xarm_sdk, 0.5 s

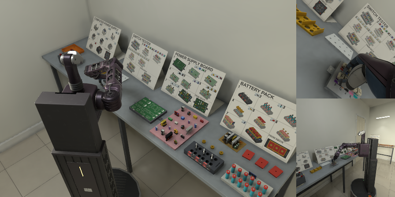R 568 49 49, 1 -1 -100, 76 -65 2, 13, tips 13 21 105, 13 56 105, 6 37 62, -8 34 55, -18 33 50. Base. Camera -971 -541 1210, 76 13 -64, 12 -99 -6
arm.set_servo_cartesian([567.8, 48.6, 49.1, 178.9, 0.0, 49.4])
arm.set_gripper_position(133)
arm.move_thumb(12.6, 21.3, 104.7)
arm.move_index(13.0, 56.4, 105.3)
arm.move_middle(5.5, 36.7, 62.2)
arm.move_ring(-8.2, 34.4, 54.7)
arm.move_little(-17.7, 32.7, 50.0)
base.move(0.0, 0.0, 0.0)

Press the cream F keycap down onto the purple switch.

arm.set_servo_cartesian([556.4, 58.6, 58.9, 187.2, -0.2, 49.4])
arm.set_gripper_position(137)
arm.move_thumb(13.3, 20.8, 104.7)
arm.move_index(12.8, 55.7, 105.0)
arm.move_middle(5.5, 36.7, 62.4)
arm.move_ring(-8.2, 33.4, 55.6)
arm.move_little(-18.3, 32.8, 49.5)
base.move(-0.1, -0.1, 0.0)
